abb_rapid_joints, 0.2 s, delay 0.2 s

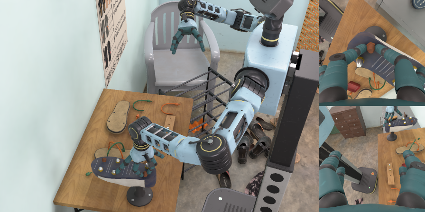R joints 48 51 -35 108 -56 88 -135, 390 -101 418, -30 80 -51, 95 24 -19, 112, tips 19 -66 131, 19 66 131, -19 66 131, -19 -66 131. L joints 25 86 -43 110 -100 75 71, 388 415 183, 0 0 -100, 69 72 0, 13, tips 18 13 133, 19 -17 132, -19 -91 115, -19 95 113. Torso joints 867. Base. Camera -13 1266 1341, 27 -70 -66, -93 -37 0
T_ROB_R: MoveAbsJ [48.0,50.8,-34.5,108.2,-55.5,87.8,-135.2], vmax, fine, tool0;
T_ROB_R: g_MoveTo 111.7;
T_ROB_R: Set_thumb [18.6,-65.9,131.2];
T_ROB_R: Set_index [18.6,65.7,131.2];
T_ROB_R: Set_middle [-18.6,65.7,131.2];
T_ROB_R: Set_ring [-18.6,-65.7,131.2];
T_ROB_L: MoveAbsJ [25.4,85.7,-42.9,110.4,-100.1,75.1,70.6], vmax, fine, tool0;
T_ROB_L: g_MoveTo 13.4;
T_ROB_L: Set_thumb [18.2,12.9,133.0];
T_ROB_L: Set_index [18.6,-16.8,132.2];
T_ROB_L: Set_middle [-18.6,-91.3,115.3];
T_ROB_L: Set_ring [-18.6,94.9,112.6];
Set_torso [866.6];
Set_base [0.0,0.0,0.0];

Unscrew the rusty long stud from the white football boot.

T_ROB_R: MoveAbsJ [48.0,50.9,-34.5,108.1,-55.5,87.8,-135.3], vmax, fine, tool0;
T_ROB_L: MoveAbsJ [24.2,86.2,-41.6,107.2,-98.6,74.5,130.7], vmax, fine, tool0;
T_ROB_L: g_MoveTo 0.1;
T_ROB_L: Set_thumb [18.4,4.6,130.0];
T_ROB_L: Set_index [18.6,-9.0,129.9];
T_ROB_L: Set_middle [-18.6,-91.5,115.4];
T_ROB_L: Set_ring [-18.6,95.1,112.3];
Set_base [0.0,-0.1,0.0];
